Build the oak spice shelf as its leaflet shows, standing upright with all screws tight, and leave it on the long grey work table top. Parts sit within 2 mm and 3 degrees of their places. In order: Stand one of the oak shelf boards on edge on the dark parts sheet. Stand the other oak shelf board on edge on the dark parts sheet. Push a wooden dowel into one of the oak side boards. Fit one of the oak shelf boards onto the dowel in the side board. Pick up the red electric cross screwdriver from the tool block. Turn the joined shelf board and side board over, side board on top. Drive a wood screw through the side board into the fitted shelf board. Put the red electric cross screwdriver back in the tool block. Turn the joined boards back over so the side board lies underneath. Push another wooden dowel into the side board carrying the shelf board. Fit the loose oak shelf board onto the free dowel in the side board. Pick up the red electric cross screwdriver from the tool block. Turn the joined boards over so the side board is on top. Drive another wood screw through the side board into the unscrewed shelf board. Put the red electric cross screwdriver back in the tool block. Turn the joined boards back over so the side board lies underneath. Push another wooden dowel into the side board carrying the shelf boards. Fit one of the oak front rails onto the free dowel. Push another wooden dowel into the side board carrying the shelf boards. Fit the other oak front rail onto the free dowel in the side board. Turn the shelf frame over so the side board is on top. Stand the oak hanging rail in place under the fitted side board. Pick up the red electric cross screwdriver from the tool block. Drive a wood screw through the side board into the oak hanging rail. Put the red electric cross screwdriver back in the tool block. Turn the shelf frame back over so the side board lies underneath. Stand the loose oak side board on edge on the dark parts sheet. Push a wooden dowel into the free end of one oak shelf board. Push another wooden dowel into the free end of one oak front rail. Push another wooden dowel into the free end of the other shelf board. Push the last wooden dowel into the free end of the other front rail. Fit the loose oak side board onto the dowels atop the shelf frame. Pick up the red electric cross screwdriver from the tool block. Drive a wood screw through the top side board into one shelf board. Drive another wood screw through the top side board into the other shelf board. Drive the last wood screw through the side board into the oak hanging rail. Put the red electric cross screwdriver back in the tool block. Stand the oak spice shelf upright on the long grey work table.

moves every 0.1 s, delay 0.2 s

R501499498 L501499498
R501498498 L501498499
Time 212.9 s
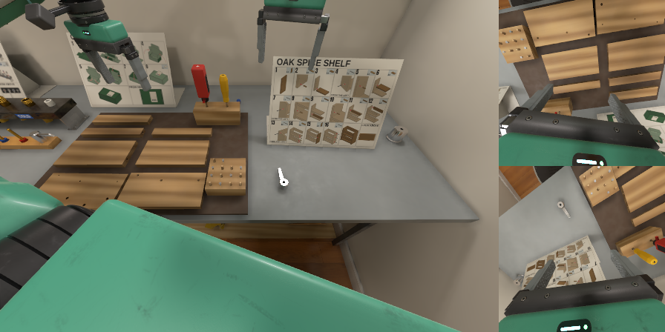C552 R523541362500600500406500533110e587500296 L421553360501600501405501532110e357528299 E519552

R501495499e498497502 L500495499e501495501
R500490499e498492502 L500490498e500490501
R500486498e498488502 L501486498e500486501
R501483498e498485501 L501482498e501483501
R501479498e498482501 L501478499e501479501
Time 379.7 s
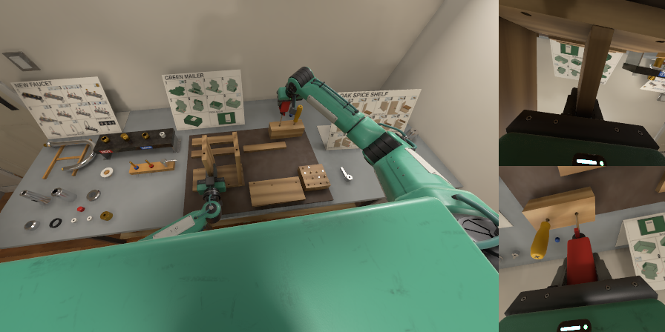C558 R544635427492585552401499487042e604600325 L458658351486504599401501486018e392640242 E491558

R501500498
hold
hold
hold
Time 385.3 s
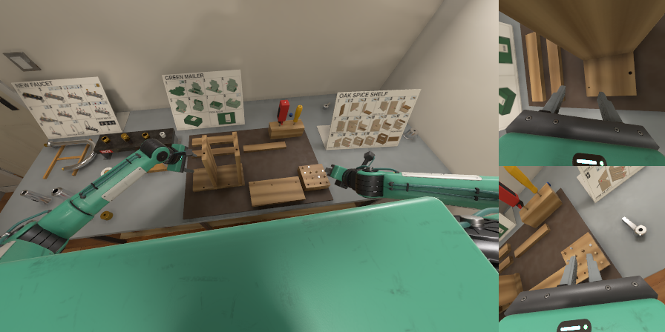C558 R589655341492576565596524483019e660560269 L436664360534589531494535406064e368614264 E491558

R506515487502491492500 L523500547489495489500
R502512495 L517507534496498496500
R500508498 L510513518
R499504498 L503515506
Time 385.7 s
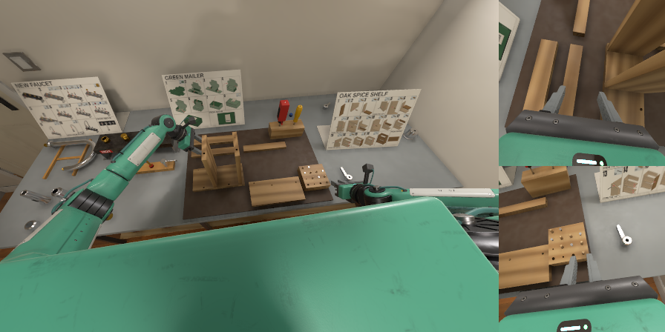C558 R594661331491574566599500513019e660557265 L445664382556583509513502401064e387616287 E491558

R498500497500500500500 L500510500
L499505498
hold
R500499500
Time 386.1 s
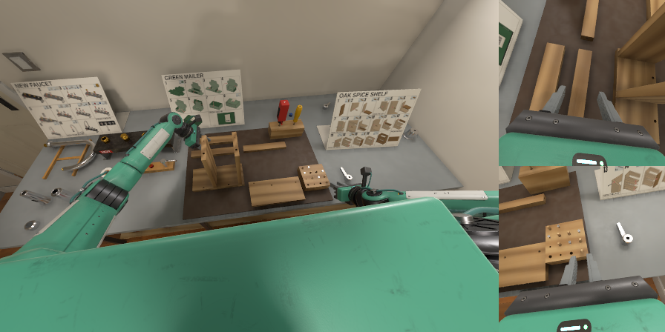C558 R594664331491574567599500513019e660559266 L448669387556582508514501401064e394616292 E491558

hold
L499500499
hold
hold
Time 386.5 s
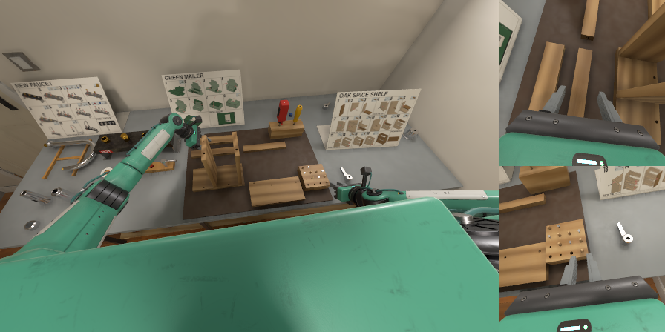C558 R594664331491574566599500513019e660559266 L449670387556583509514501401064e394616292 E491558

R498499499
hold
hold
hold
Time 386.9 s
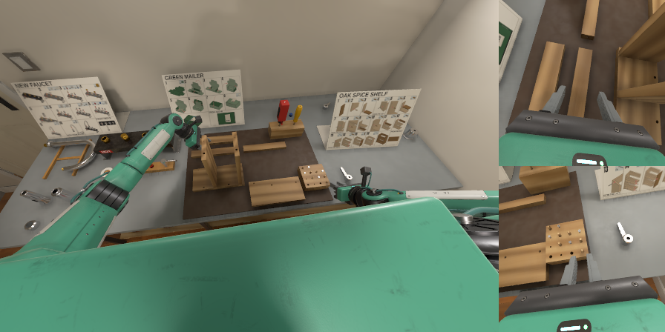C558 R594664331491574566599500513019e660559266 L449670387556583509514501401064e394616292 E491558

R499501502 L500500499
R498504507 L501502500
R497508513 L503505501500500499500
R497511517 L505509502
R497512517 L508515502499500499500
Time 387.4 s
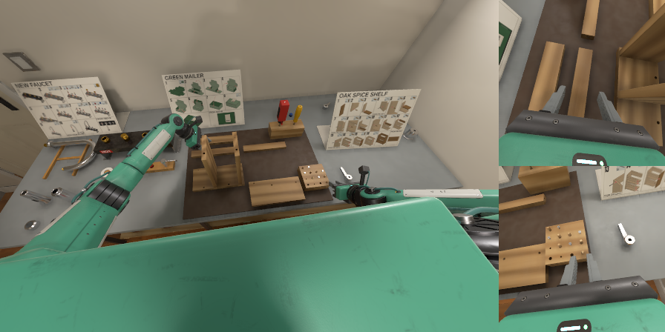C558 R593665333491574566599500513019e660561267 L449671387556582509514501401064e395616292 E491558

R497512514 L512520501
R498511508 L515521501
R499510503 L514521500
R499508499 L511516500
